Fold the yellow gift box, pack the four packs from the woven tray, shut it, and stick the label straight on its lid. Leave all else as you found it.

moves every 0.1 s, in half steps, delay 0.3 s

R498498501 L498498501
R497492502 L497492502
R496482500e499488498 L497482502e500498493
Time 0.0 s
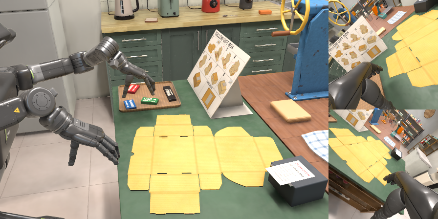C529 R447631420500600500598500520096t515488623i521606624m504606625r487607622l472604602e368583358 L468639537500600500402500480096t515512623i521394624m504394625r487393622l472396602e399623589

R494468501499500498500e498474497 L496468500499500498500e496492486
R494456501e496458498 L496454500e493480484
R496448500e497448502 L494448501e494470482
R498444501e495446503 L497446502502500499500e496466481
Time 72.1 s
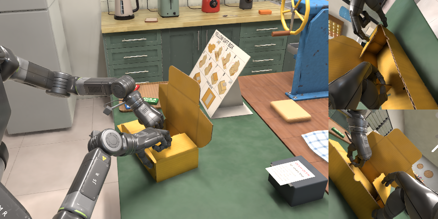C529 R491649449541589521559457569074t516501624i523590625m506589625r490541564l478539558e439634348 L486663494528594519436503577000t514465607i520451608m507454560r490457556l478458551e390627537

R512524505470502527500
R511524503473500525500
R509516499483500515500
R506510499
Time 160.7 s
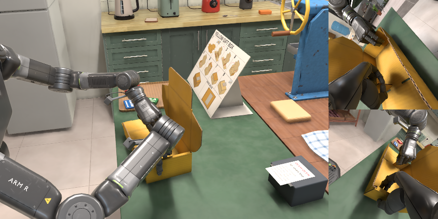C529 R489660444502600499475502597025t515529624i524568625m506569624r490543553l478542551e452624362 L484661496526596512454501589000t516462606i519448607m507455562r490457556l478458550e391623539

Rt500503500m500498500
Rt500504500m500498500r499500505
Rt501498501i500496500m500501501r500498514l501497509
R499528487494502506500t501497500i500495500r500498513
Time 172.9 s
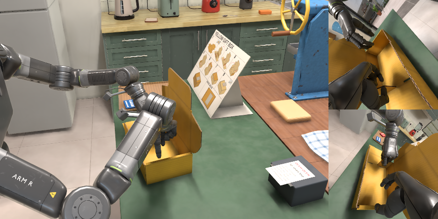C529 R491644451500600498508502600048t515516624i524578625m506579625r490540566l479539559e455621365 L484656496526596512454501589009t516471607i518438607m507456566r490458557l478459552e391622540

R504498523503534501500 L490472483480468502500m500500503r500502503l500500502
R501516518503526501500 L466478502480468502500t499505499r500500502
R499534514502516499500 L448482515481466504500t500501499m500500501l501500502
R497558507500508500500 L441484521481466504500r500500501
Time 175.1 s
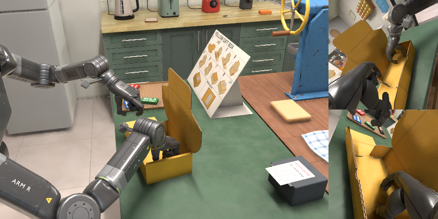C529 R493667460499600501544500590044t514514624i523575624m506573624r490540563l479539557e447632370 L465643497519598491412521543028t516482607i516423608m507456574r490460566l479461560e370622548

Rt501505500i500502500l500501499
Rt501504500i500503500m500502500r499501501l500501501 L491510505498492501500
Rm500502500r499500502l500500502 L469528514498478501500
Rr500500503l500499502 L463542513500478500500
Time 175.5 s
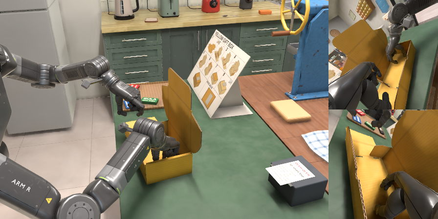C529 R493667460500600501544499590045t514514624i523574625m506575625r491540560l479539554e447632370 L466643497519598491412521543028t516482607i516423608m507456574r490460566l479461560e371622548

Rt501504501m500503501l500499502 L480552505500494500500
Rt501503501r500500502 L506550499500508500500
Ri501503501l500500501 L525542499501518502500
Rr500500501 L539526500501524502500
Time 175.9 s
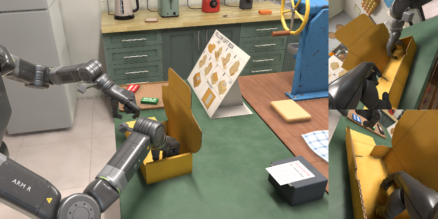C529 R493667460500600501544500590046t514514624i523574625m506575624r490541562l479540556e447632371 L460648499519598493408521533028t516482607i516423608m507456574r490460566l479461560e363623548

Rr500500501l501500501 L553512499501530502500
L560500492501534502500
Ri500503500 L560496480500534500500
L553496468500534500500
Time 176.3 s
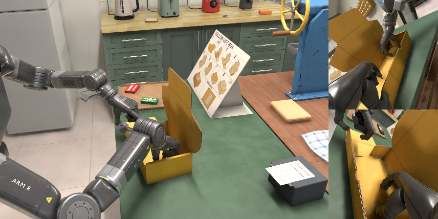C529 R493667460500600501544500590047t514513624i523575625m506576625r490541563l478539557e447632371 L463657499518598491412520543028t516482607i516423608m507456574r490460566l479461560e365624547

L545498455501534502500
L534498443503534501500t500500499
L520500435503534501500
L503502435501532502500
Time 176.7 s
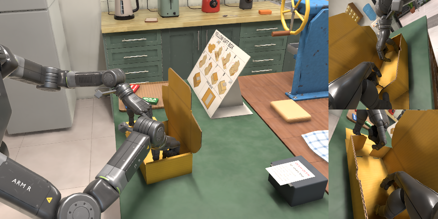C529 R493667460500600501544500590048t514513624i523576625m506576625r490541564l479539558e447632371 L475657495515598487425519563028t516483607i516423608m507456574r490460566l479461560e379624544

Rt501504500 L489502439501532502500
L477502446500534500500
L470502453500534500500
Rt501505500i500501500m500501500r500500499l500500499 L474502469501524502500
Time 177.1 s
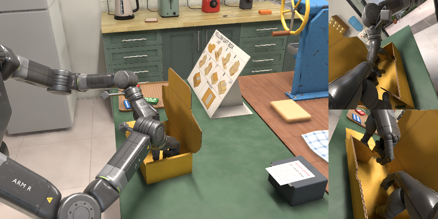C529 R493667460500600501544500590048t514513624i523576625m506576625r490541564l479539558e447632371 L478657482510598485443518580028t516483606i516423608m507456574r490460566l479461560e391625538

Rt501506500 L488502484501512502500
Rr500500498 L502492499
Rt501508500i500499500m500499500r500500498l500501498 L512474509
Rt501509500r500500497 L522456517t502500500
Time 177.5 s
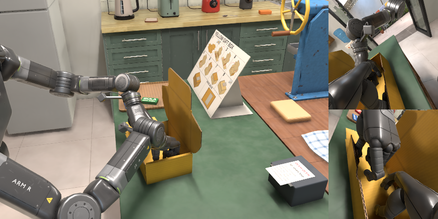C529 R493667460500600501544499590048t514513624i524576625m506576625r490541564l479539558e447632371 L472657473507599484462517591028t515483606i516423608m507456574r490460566l479461560e394626535

Rt501510500l500500498 L526448524
Rt501509500r500501498l500501498 L520452542500496500500
Rr500501498 L504468570501492502500
Rt501507500 L492482588502490503500t499500500
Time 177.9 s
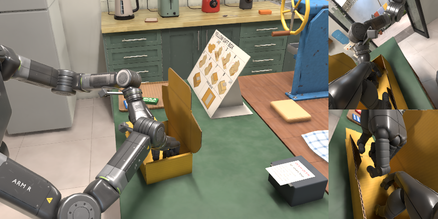C529 R493667460499600501544500590048t514513624i524576625m506576624r490541561l479540556e447632371 L474652474506599484463517592028t516483606i516423608m507456574r490460566l479461560e397624535

Rt501506500i500499500m500501500l501500500 L489490595504488502500
Rr500500501l501499501 L488500593504488502500
Rt501505501i500500501r500500502 L487512592504488502500
Rl500499502 L488526589504486502500
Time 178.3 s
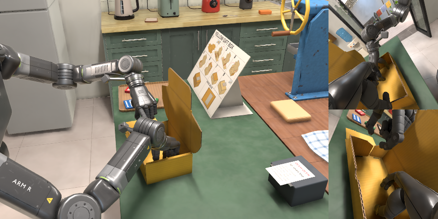C529 R493667460499600501544500590048t514513624i524577625m506576624r490542559l478541554e447632371 L475645487506599485459516590028t517483606i516423608m507456574r490460566l479461560e395619540

Rt501507500l500500501 L488536589504488502500
L487540587504488502500
Rt501506500i500501500 L487540587504488502500
Rt501505500r500499501 L490530566504490502500
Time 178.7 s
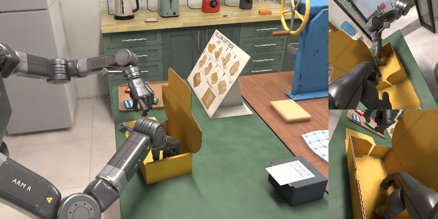C529 R493666460499600501544499590048t514513624i524576625m506577624r490541561l479540555e447632371 L472647507506599488451513586028t516483606i516423608m507456574r490460566l479461560e386617547

Rm500501501l500500501 L496516533
Ri500501500r500499502
hold
Rt501506500
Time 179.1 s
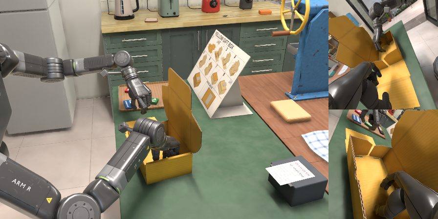C529 R493667460500600501544499590048t514513624i524576625m506577624r490541561l479540555e447632370 L469655524506599491443511582028t516483606i516423608m507456574r490460566l479461560e380616549

Rr499501500
Rt501506500m500499500r499501499 L502506503
L495530524e490500503
Rr500500499l501500499 L487554540
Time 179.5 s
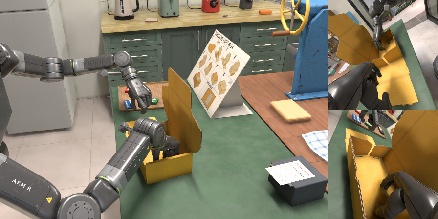C529 R493667460500600501544499590049t514513624i524576625m506577625r490540563l478540556e447632371 L469655525506599492443510582028t516483606i516423608m507456574r490460566l479461560e379616549

Rt501507500 L488558535
Ri500500501r500500499 L497546514
Rl500500499 L503538498
L506534494
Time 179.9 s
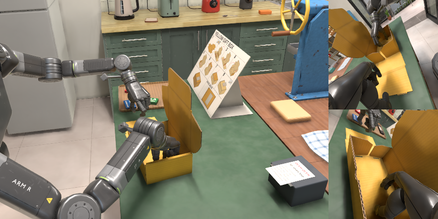C529 R493667460500600501544499590049t514513624i523576625m506577625r490541562l479540556e447632371 L467663531506599492443510582028t516483606i516423608m507456574r490460566l479461560e378616550

Rt501507500i500501500 L505524492500500500500
Rt501506500m500501500 L506512487
Rt501505501r500500501l500500501 L509504483
Ri500501500 L509502483
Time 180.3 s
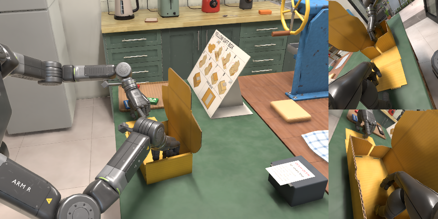C529 R493666460500600502544499590048t514513624i523576626m506576625r490541561l479540555e447632370 L467670531506599491443510582028t516483606i516423608m507456574r490460566l479461560e378619548

Rt501504500r500500502l501499502 L507500489
L506500490
Rt501506500 L506494490
Rt501508500i500501500m501500500r500500499 L505488492
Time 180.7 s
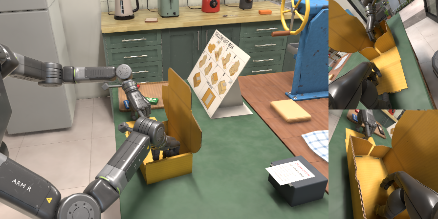C529 R493666460500600501544500590048t514513624i523576625m506577625r490541562l478540556e447632371 L467671529506599492443510582029t515483607i516423608m507456574r490460566l479461560e378620547

Rm500499500r500500498l500501498 L507480491t502498499
Rt501509500i500500501 L506474490t502497499
Rr500501498 L508466486t502497498
Rr500501498l500500498 L509462483t502496498
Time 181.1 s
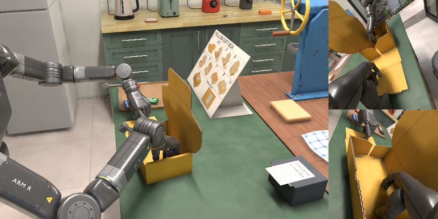C529 R493667460500600501544499590049t514512624i523576625m506577624r490541563l479539557e447632370 L467670528506599492443510582030t515485607i516423608m507456574r490460566l479461560e378620547

Rt502508500i500501500 L512462477
Rt502507500m500501500l501500500 L511466472t502496498
Rt502506500r500500501 L514468469
Ri500501500l500500502 L515472466
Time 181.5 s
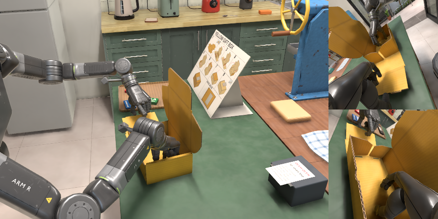C529 R493666460500600501544499590048t514512624i523575625m506576624r490541560l478540554e447632370 L468663527506599492443510582029t516484607i516423608m507456574r490460566l479461560e378618549

Rt501505500r500499502 L516478465
L517482462t500499499
Rt502506500 L516490460
Rt502508500i500499500m500499500 L516496460t499501500i500503500
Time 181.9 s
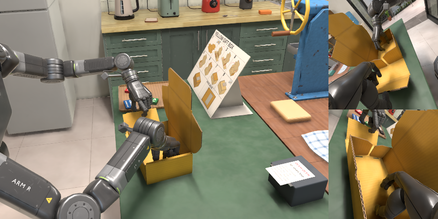C529 R493667460500600501544499590048t514513624i523576625m506577625r490541561l479540555e447632370 L470656522506599492443510582027t517481606i516423608m507456574r490460566l479461560e380617549

Rt502509500r500501498l501500499 L517504462t499502501i500505500
Rl501500498 L516508465i501505500
Rr500501498 L511508479500502500500i501505500
Rt501508500 L505504492503506501500i500505500
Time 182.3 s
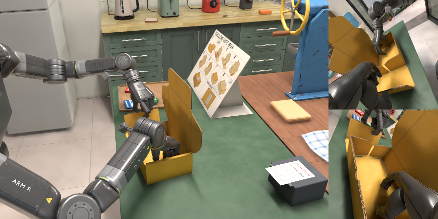C529 R493667460500600501544499590048t514513624i523576625m506576624r490541562l478540556e447632370 L473654514506599492443510582025t517481606i516425608m507456574r490460566l479461560e383617547

L503500501503508501500i500505500
Rt501507500 L501500502503506501500i500505500
Ri500500501l500500501 L501502502501506502500i501505500
Rm500501500r500500501 L502502503502506503500i501505500
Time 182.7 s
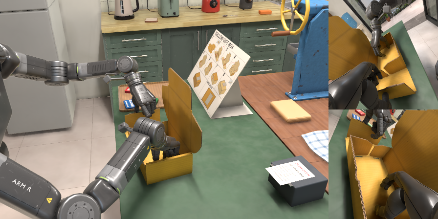C529 R493667460500600501544499590048t514513624i523576625m506576624r490542560l479540554e447632370 L474655511505600492446509583024t516483607i517432608m507456574r490460566l479461560e386619546

Rt501506500 L502500503504506502500i500505500
Ri500501500l500500501 L501500502503506501500i500505500
Rt501505501m500501501r500499501 L503500501501504502500i500505500
Rr500499502l500499501 Li501505500
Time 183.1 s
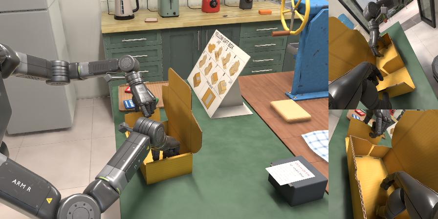C529 R493667460500600501544499590048t514513624i523576625m506576624r490542560l479540555e447632370 L473655511504600493449508586021t516483607i518438608m507456574r490460566l479461560e387618545

Rt501506500 Li501505500
Rm501500500 Li501505500
Rr500500499 Lt500499500i500501500
Rl501501500 Lt501492498i501505496m500500499r500500499l500500499
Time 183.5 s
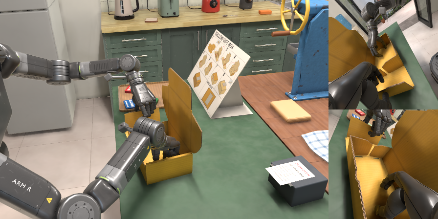C529 R493667460500600501544499590049t514513624i523576625m506577625r490541562l478540556e447632370 L473655512503600494451507587018t516483607i519444608m507456574r490460566l479461560e388618545

Rt502507500 L502502499500502500500t501483496i502511491m500500497r500500497l501500497
Rl500501499 L503502501500504500500t502476492i504518486
Rr499501499l500500499 L501502502503506501500t502480493i503514490m500500497r500500497l501499497
L503500501503506501500t502479491i503516490m500500497r500500497l501500497
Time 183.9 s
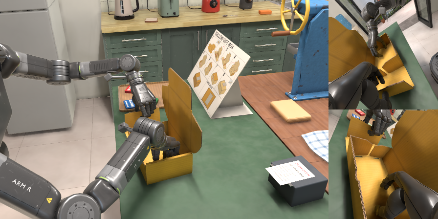C529 R493667460500600501544499590049t514513624i523576625m507576625r490541562l479540556e447632370 L473655512503600494451507587011t517478606i520449606m507456573r490460565l479461559e388618545

L503500501501506502500t503476487i504518487m500500497
L504500500501506502500t503476485i504519485m500500497r500500497l500500498
L505496497504506502500t503477483i505519482m500500497r500500497l500500498
L510474485504504502500t503477482i505519481m500500497e515484502
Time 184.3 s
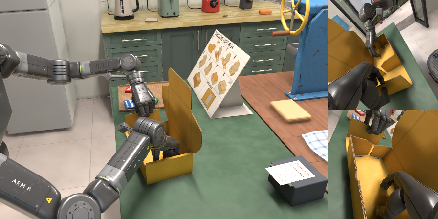C529 R493667460500600501544499590049t514513624i523576625m507577625r490541561l478540555e447632370 L472655513502600496455505589000t517469608i520454605m507456570r491460561l480461555e388617545

L515452470505502501500m500500497r499499498l500499498
L518446459508500502500
L523450452509500504500i505520479m500500497
L525458444513500506500r500499499l500499499
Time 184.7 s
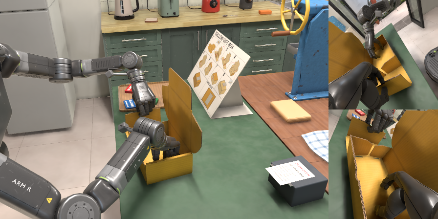C529 R493667460500600501544499590049t514513624i523576625m507577625r490541561l478540555e447632370 L473652512501600498458502591000t517468609i520454606m507455566r491460558l479461553e390616545

L526466438515500505500
Rt501508500m500499500 L527482435513500506500
L527494433512500505500r500498499l500499500
L529504432510500506500
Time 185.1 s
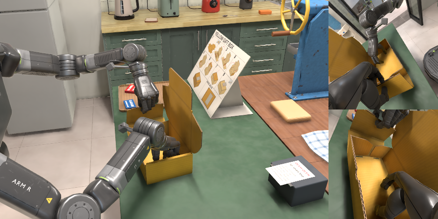C529 R493667460500600501544499590049t514513624i523576625m507577625r490541561l478540555e447632370 L476642502498600507458492590000t517468609i520453607m507455563r490459557l479459551e398611543

Ri501500500 L528508437509502504500t503482489i504517486r500499500
L519510461t501495498i501507496r500501500l500501500
Rt501506500m499500500 L510510485t500501501i500501500
Lt500502500i500501499r500501500
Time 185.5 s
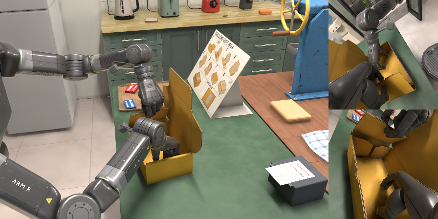C529 R493667460500600501544499590048t514513624i523577625m507576625r490541561l478540555e447632370 L481639489494598517458482589000t517466608i520451608m507455563r490457556l478458551e409609536

Rt501505501m500501501r500500501 L504506502t500502500i500500499
Rl500500501 Lt500503500i500500499
Lt500505499i499493499m500501502r500501502l501500501
Lt500509499i498484498m500501506r500502503l500500503
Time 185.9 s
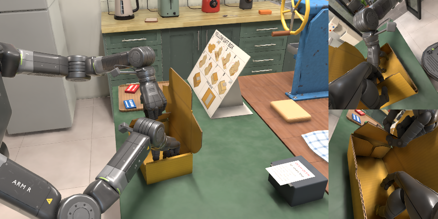C529 R493667460500600501544499590048t514513623i524577625m506576624r490541561l478540555e447632370 L482640486494598519459481589001t517469609i519450609m507455563r490459556l478459551e413609533

Rt501505500l501500500 Lt500513497i498481499m500501508r500501506l500501503
Rt501504500i500501500r500500501 Lt497516499i498482500m500501507r500500504l501502506
Rl501499501 Lt498516499i499488500m499500505r500500503l501501504
Rr500499501 Li499494500m499499503r500500502l501501504
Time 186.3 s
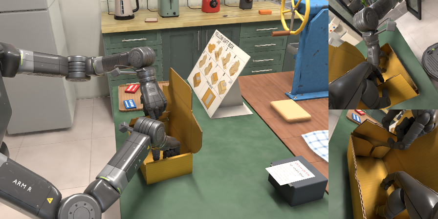C529 R493667460500600501544500590048t514513624i524576625m506575625r490541562l478540556e447632371 L482641486494598518459481589014t517477608i518439608m507457567r490460559l478459553e412609533

Rm500502501r500499501 Lt500507500m500499502r500500502
Rr500500501l500500501 Lt501502500r500500502
Rr500500501 L501498502497500499500t502500500m500500501r500500502
Rt501504501 L497484514484500496500t502497500
